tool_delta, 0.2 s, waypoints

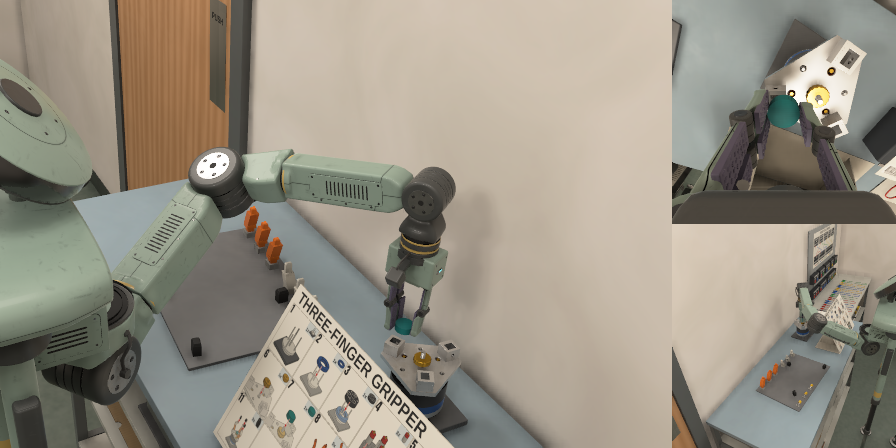R 191 833 1071, -1 100 -1, 83 1 -55, 30. Base. Camera 1014, 5 52 85, 100 -9 0

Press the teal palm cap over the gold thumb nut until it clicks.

R499535501499501498489 B500500500
